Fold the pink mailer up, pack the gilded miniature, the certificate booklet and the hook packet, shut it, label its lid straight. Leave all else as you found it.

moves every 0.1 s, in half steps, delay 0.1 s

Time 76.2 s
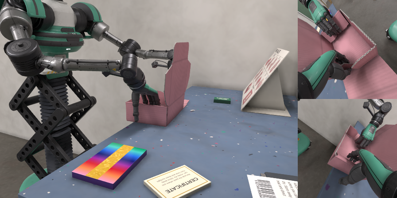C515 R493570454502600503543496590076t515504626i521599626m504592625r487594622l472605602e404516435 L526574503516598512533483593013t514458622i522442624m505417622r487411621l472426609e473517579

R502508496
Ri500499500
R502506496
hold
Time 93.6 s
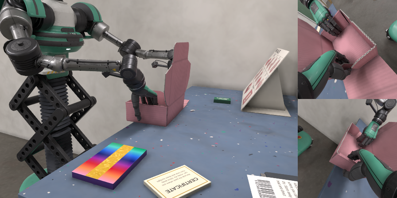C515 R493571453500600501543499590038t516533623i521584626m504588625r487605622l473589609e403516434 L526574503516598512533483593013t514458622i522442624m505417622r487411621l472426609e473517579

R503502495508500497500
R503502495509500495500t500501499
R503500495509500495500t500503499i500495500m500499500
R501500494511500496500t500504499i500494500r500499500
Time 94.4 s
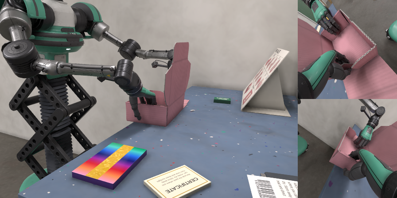C515 R492571452506599513543486589031t516538622i521582626m504586626r487604622l473590609e401518434 L526574503516598512533483593013t514458622i522442624m505417622r487411621l472426609e473517579

Rt501504499i499493499m500498499r500498500l500499500
Rt501505499i499492499m500498500
Rt501505499i499491499m500497500r500498500
R504502497t500505498i500491499r500498500l499499500
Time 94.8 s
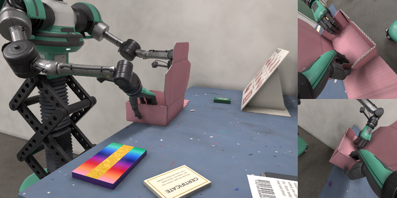C515 R492571452507599514543485589024t516543620i521580625m504584625r487602622l473589609e401518434 L526574503516598512533483593013t514458622i522442624m505417622r487411621l472426609e473517579

R502502496503500499500t500505498i500489499m500497500r500498500l499498501
R503502495506500496500t501507497r500497500
R503502493508500497500t501507497i499488498m500497499
R502500492508500497500t501508497i499487498r500497500l500501500
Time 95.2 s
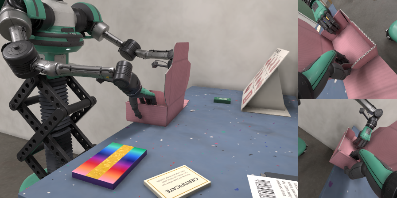C515 R492571452508598516543482589020t516545620i521579625m504582625r487600622l472588610e400518434 L526574503516598512533483593013t514458622i522442624m505417622r487411621l472426609e473517579

R503500493506500496500t501508497i499485498m500496500r500497500
R503500493t501509496m500496500r500497500
R503500495502500501500t501510495i500484497r500497500
Rt502512495i500483497m500495499r500496500
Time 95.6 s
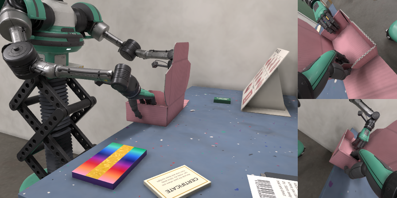C515 R492571452510597520542478588019t516546620i521579626m504581625r487596622l472589609e400519435 L526574503516598512533483593013t514458622i522442624m505417622r487411621l472426609e473517579

Ri500482497r500496500l500499500
R503500493503502499500t502513494m500494499r500496500
R502500492505502498500t502515492i499481496r500496500
R501500489505500498500t502517492i499481496m500494499r500496500
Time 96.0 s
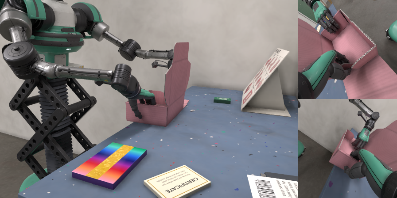C515 R492571452510597520542477588018t516546620i521579626m504581625r487592622l472588610e400519435 L526574503516598512533483593013t514458622i522442624m505417622r487411621l472426609e473517579

R500500487508500497500t502518491i499480496r500495500
Rt503518490m500493498r500495500
Rt503519489i499478495r500495500
R501498489t503520489m500492498r500495500
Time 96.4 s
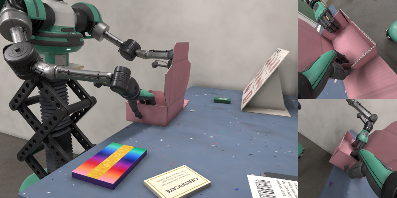C515 R492571452512596524540474588018t516547620i521578626m504580625r487586622l473589609e401519435 L526574503516598512533483593013t514457622i522442624m505416622r487411621l472426609e473517579

Rt503521488i500477494r500495500l499499500
Rr500495499
Ri500478495r500495499
R501498489502504501500t501510496i499490499m500497500r500499500l500499500
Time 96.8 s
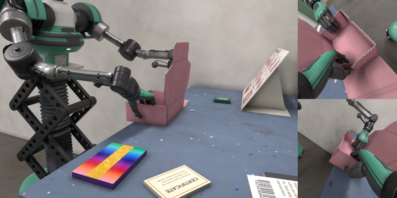C515 R492571452511597524540474588017t516547620i521578625m504580625r487581622l472589609e401519435 L526574503516598512533483593013t514457622i522442624m505416622r487411621l472426609e473517579

R500498491499504502500t500499500i499501500m500501500r500501500l500501500
R503500493496504503500i499501500m500501500r500503500
R504502495494504504500t500498500i500502500m500502500r500503500l500502499
R506502501491502505500t500498500i500501500m500501500r500503500l500502499
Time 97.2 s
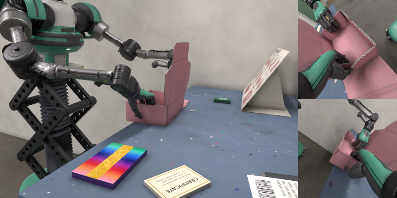C515 R492571451510597521541476588021t516546621i521581626m504582626r487583621l473589609e401519435 L526574503516598512533483593013t514458622i522442624m505416622r487411621l472426609e473517578

R507502503489502506500t500496501i500502500m500503500r500504500l499504499
R507504503486502507500t499483503i500503500m500504500l499507497
R508506506488502507500t499477503m500504499r500501500l499508497
R507506508488500507500t499479503i500502500r500498500l500504498
